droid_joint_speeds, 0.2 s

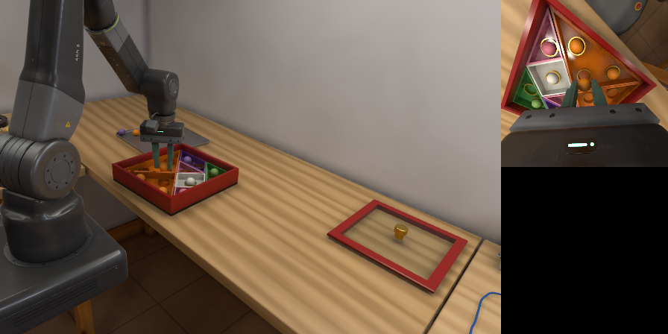R joints -25 27 113 0 39 -20, 400 84 77, 0 0 -100, -70 71 0, 26. Torso joints 485. Base. Camera -121 -704 538, 67 59 -44, 69 -72 9

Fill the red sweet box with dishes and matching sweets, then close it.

[0.00, 0.25, 0.05, 0.00, -0.30, 0.00, 0.79, 0.000, 0.000, 0.000, 0.00]
